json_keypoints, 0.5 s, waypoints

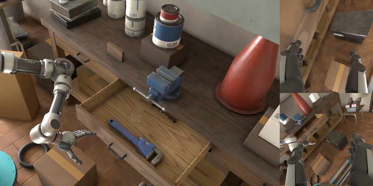R 609 -54 253, 43 82 -37, 72 -56 -41, 126, tips 0 -75 145, 23 74 147, 0 74 147, -23 74 147. L 522 442 2, 42 59 -68, 32 -80 -50, 126, tips 0 76 145, 23 -74 147, 0 -74 147, -23 -74 147. Camera 1127 57 1138, -42 54 -73, 74 67 7
{"right": {"points": [557.1, -153.1, 297.2, 556.2, -13.4, 282.5, 661.4, -95.3, 223.0], "thumb": [0.0, -75.3, 145.1], "index": [23.0, 73.6, 146.7], "middle": [0.0, 73.6, 146.7], "ring": [-23.0, 73.6, 146.7]}, "left": {"points": [470.7, 370.4, 84.4, 545.0, 383.0, -34.2, 498.3, 500.5, 39.0], "thumb": [0.0, 75.7, 144.9], "index": [23.0, -74.1, 146.5], "middle": [0.0, -74.1, 146.5], "ring": [-23.0, -74.1, 146.5]}}

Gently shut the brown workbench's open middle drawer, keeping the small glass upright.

{"right": {"points": [557.1, -153.0, 297.1, 556.2, -13.3, 282.4, 661.4, -95.3, 222.9]}, "left": {"points": [469.9, 378.6, 85.4, 544.4, 389.0, -33.2, 498.4, 507.8, 38.3]}}
